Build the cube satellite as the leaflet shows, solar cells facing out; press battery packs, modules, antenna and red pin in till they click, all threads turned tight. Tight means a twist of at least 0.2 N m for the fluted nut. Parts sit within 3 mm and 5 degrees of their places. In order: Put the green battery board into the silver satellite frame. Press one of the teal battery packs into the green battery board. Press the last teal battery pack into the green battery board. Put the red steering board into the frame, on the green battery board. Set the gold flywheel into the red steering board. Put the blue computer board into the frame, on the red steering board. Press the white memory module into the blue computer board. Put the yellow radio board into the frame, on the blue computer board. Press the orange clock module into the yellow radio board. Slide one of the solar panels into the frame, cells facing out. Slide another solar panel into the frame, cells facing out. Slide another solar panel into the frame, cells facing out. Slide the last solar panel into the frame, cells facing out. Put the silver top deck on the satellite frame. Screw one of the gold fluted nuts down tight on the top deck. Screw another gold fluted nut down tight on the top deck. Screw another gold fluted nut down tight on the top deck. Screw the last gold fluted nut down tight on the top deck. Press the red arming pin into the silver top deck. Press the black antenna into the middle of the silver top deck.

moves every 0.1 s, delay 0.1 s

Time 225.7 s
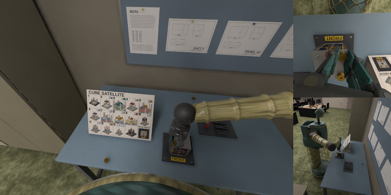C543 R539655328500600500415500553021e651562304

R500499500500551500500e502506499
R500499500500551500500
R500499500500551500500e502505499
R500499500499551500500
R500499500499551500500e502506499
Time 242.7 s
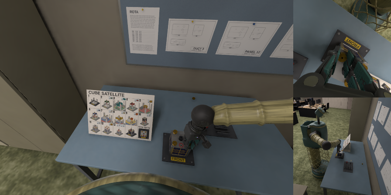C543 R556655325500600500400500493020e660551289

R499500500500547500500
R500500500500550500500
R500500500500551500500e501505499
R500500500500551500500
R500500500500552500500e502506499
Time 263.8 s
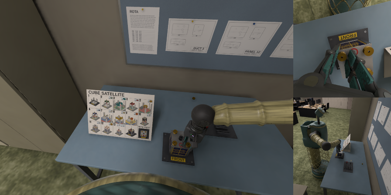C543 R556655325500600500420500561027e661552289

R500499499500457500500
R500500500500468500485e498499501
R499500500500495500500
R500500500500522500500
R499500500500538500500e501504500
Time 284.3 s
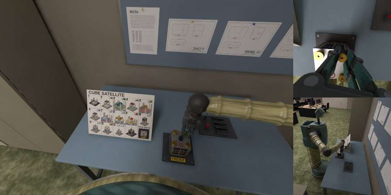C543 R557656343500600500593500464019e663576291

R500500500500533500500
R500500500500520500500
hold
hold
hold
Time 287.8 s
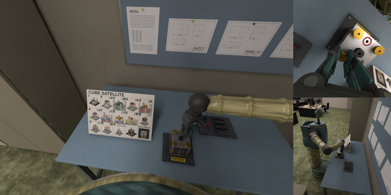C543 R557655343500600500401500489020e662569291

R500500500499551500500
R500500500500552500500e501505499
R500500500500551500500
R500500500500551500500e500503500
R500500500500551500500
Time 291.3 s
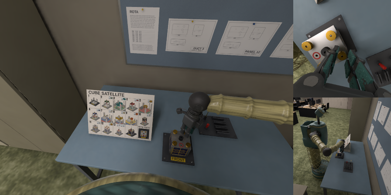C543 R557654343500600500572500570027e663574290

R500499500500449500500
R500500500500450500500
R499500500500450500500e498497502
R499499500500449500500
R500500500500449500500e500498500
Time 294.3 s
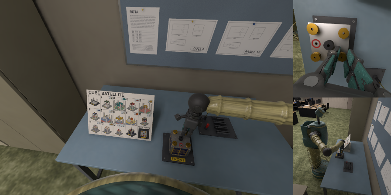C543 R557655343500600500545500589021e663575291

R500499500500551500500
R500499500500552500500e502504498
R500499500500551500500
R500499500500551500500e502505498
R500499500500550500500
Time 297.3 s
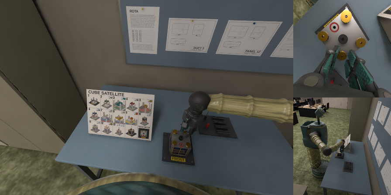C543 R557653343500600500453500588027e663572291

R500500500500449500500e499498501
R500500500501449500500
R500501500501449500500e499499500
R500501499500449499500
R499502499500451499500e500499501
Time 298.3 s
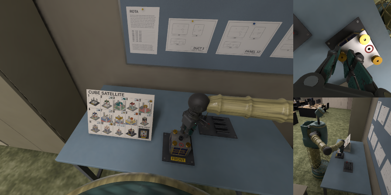C543 R557655343500600500410500456020e662570291

R500500500500548500500
R500499500500551500500e501504499
R500499500500551500490
R500499500500552500500e501504499
R500499500500551500500
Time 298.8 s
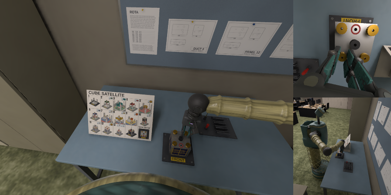C543 R557656343500600500407500537020e662573291

R500499500500551500500e501504499
R500499500500551500500
R500499500500551500500e501503499
R500499500500551500500
R500499500500551500500e501505499
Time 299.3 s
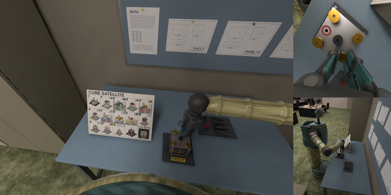C543 R557655343500600500479500598020e663575291

R500499500500551500500
R500499500500551500500e501503499
R500499500500551500500
R500499500500551500500e502506498
R500499500500550500500
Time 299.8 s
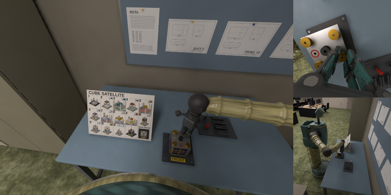C543 R557656343500600500570500572020e663577290

R500499500500551500500
R500499500500552500500e502504499
R500499500500551500500
R500499500500551500500
R500499500500550500500
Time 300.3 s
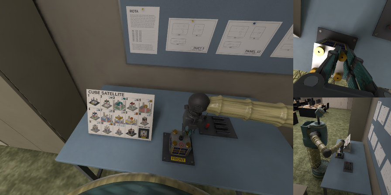C543 R557655343500600500596500473020e663579290

R500499500500543500500
R500499500500534500500
R500499500500519500500
Re502509497
Re501510498
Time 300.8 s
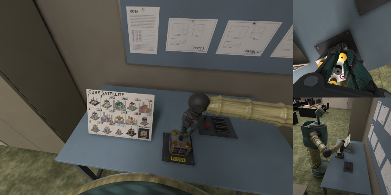C543 R557655343500600500564500423020e663578290

R500499500500500500500
hold
R500498500500498500510
R500496500500486500507
R500495500500472500500
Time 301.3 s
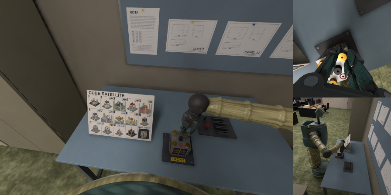C543 R557656343500600500564500423023e664582290

R499496500500461500500e501495500
R499497500500453500500e500497500
R499499499500450500500
R500499500500449500500e499495501
R499500500500448500500
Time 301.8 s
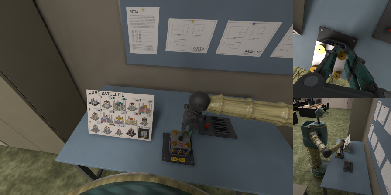C543 R557653343500600500599500488027e663578290

R499499500500449500500e499497501
R500500500500449500500
R500500500500450500500e500499500
R500499500500449500500
R500500500500449500500
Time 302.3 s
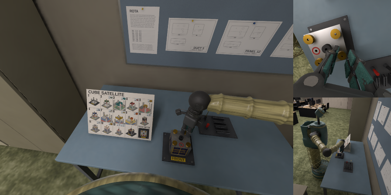C543 R557652343500600500557500582027e663576290

R500500500500449500500e500497500
R499500500500449500500
R499500500500449500500
R500500500500449500500e500498500
R500500499500449500500
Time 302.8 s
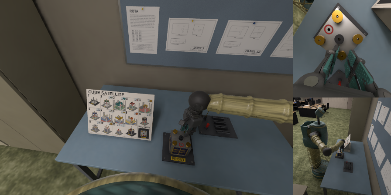C543 R557652343500600500463500593027e663573291

R500500500500449500500e499497501
R499499500500450500500
R499499500500449500500e499497501
R500500500500449500500
R500501500500449500500e500500500
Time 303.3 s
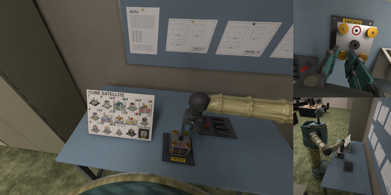C543 R557653343500600500402500521027e663573291

R500502500500450500500
R500504500500457500500
R499504500501468500485
R499503500500495500500e501502500
R500500500500522500500e500504500
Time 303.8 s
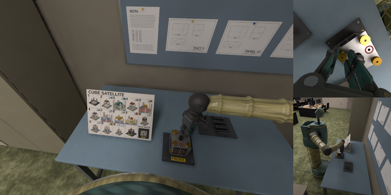C543 R557655343500600500414500449020e662571291

R500500500500539500500
R500500500500548500500e501504499
R500500500500550500492
R500500500500551500500e501505499
R500500500500551500500
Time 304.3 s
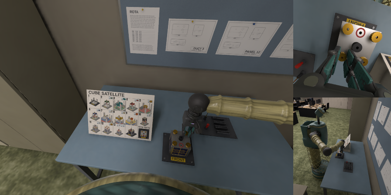C543 R557655343500600500404500527019e663573291

R500500500500551500500e501505499
R500500500500551500500
R500499500500551500500e501504499
R500499500499551500500
R500499500499551500500e501505499
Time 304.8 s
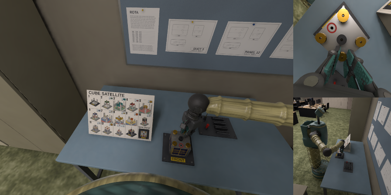C543 R557656343500600500469500595019e663576290

R500499500500550500500
R500499500500551500500e501504499
R500499500500552500500
R500499500500551500500e500504499
R500499500500550500500
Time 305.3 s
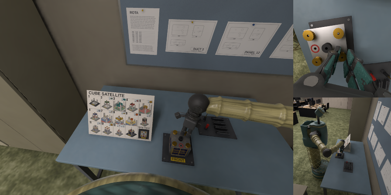C543 R557656343500600500562500578019e663579290

R500499500500551500500e499504500
R500499500500552500500
R500499500500551500500e499505500
R500499500499551500500
R500499500500551500500e499506500
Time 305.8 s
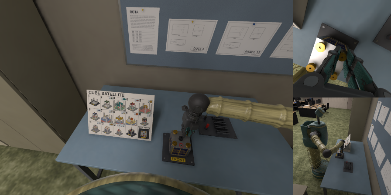C543 R557656343500600500600500492019e664581290

R500499500500549500500
R500499500500543500500
R500499500500534500500
R500499500500519500500
hold
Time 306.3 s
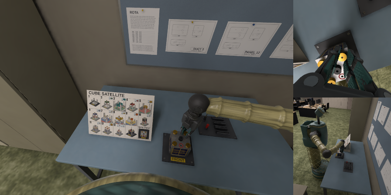C543 R557656343500600500565500424019e664583289

hold
R500496500500486500510e501500499
R500494500500471500507e500497500
R500493500500459500500e499494501
R499496499500452500500e499495501
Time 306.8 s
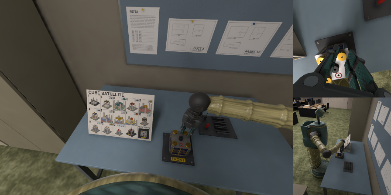C543 R557654343500600500578501438027e664582289

R499498500500450500500e498495502
R499500500500449500500
R500500500500449500500e500495501
R500499500500448500500
R499500500500449500500e500499501
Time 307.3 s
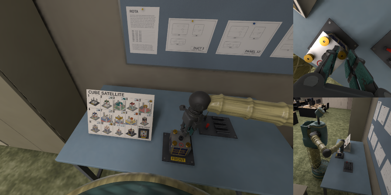C543 R557653343500600500593500537026e664579290

R499500500500449500500
R500500500500450500500
R500500500501449500500e500495500
R499500500500450500500e499499501
R500500500500449500500
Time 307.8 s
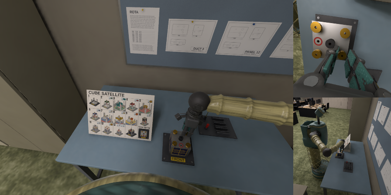C543 R557653343500600500531500595026e663577290

R500499500500449500500e500497500
R500499500500448500500
R500501499500449500500e500498500
R500500500500449500500
R500499500500449500500e500497500
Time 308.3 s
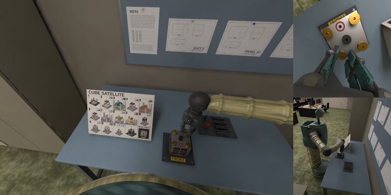C543 R558653343500600500430500572026e663575290

R499499500500449500500
R499501500500449500500e498498502
R499501500501450500500
R500503500501451500500e501499499
R500504500500457500500
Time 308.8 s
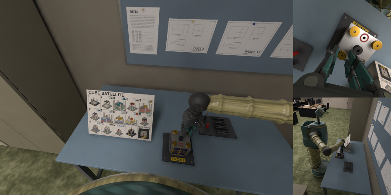C543 R557654343500600500402500482026e663573291

R500504500500469500485
R500502500500494499500e501502500
R500501500500521499500
R500500500500539500500
R500500500500548500500e500504500
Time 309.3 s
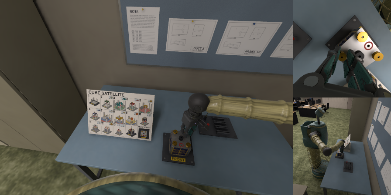C543 R557655343500600500405500470020e663573291

R500500500500551500500
R500500500500551500500e501504499
R500500500500551500500
R500500500500551500500e501505499
R500500500500551500500
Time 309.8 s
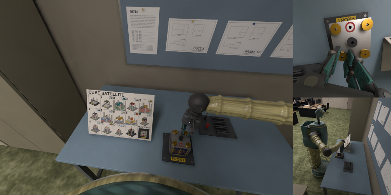C543 R557655343500600500421500561020e663575291

R500500500500551500500e501505499
R500500500500551500500
R500500500500552500500e501506499
R500500500500551500500
R500500500500551500500e502504498
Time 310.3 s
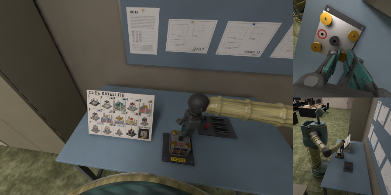C543 R557655343500600500508500600020e663578290

R500500500500551500500
R500500500500552500500
R500500500500552500500
R500500500500551500500e501509498
R500500500500551500500
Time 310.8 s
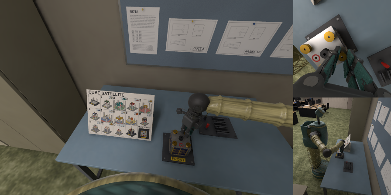C543 R557655343500600500587500549020e663578290

R500500500500552500500e502506498
R500500500500552500500
R500500500500553500500e500507499
R500500500500553500500
R500500501500545500500
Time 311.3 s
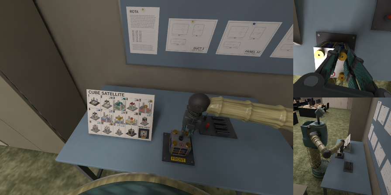C543 R557655343500600500589501455020e664583289

R500500500500534500500e499504500
R500500500500519499500
hold
R500500500500502500500
hold
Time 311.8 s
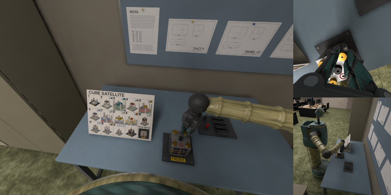C543 R557655343500600500564500423021e664584289

R500500500500502500500
R500500500500509500500
R500500500500516500500
R500500500500513500500
hold
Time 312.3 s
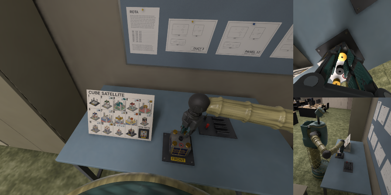C543 R557655343500600500553500415021e664584289

hold
R500500500500501500510
R500500500500501500507
hold
hold
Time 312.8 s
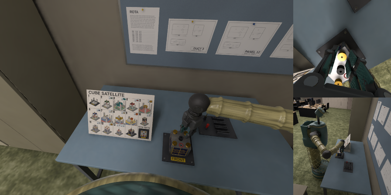C543 R557655343499600500549500413028e664585289

R500498501
R504491503
R511486506500501499500
R526493514500502499500e509497486
R539504522500503500512e512505479
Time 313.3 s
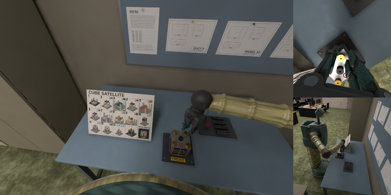C543 R561651345500600500548500412028e665582288

R545511525500504501500
R546513526500504500500
R545514525500503499500
R545514525500503500500e507504486
R544516524501504500500e506509487
